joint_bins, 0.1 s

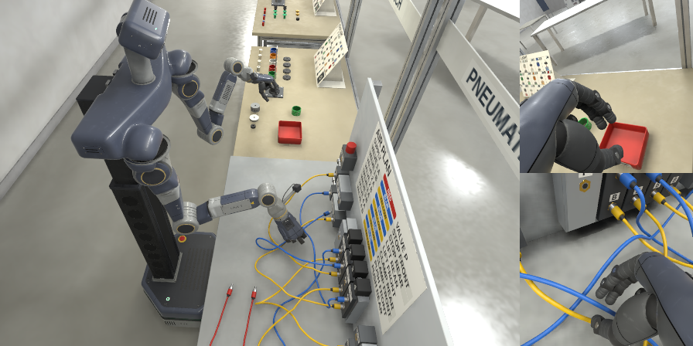R joints -21 14 9 89 -22 -73 76, 540 -148 900, 23 32 -92, 57 -81 -14, 20, tips 15 30 124, 23 64 125, 6 64 125, -10 40 66, -21 39 59. L joints 43 22 8 120 20 -94 -1, 412 453 1102, 32 -8 -94, -78 -60 -21, 27, tips 15 -26 124, 23 -68 125, 6 -68 126, -10 -41 66, -22 -39 60. Torso joints 691. Base. Camera 405 -842 1981, -2 68 -74, 100 5 2

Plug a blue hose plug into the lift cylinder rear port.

128 128 128 128 128 128 128 29 128 128 128 128 127 128 128 128 128 128 128 128 128 128 128 128 128 128 128 128 128 128 72 128 128 128 128 128 128 128 128 128 128 128 128 128 128 128 128 128 128 128
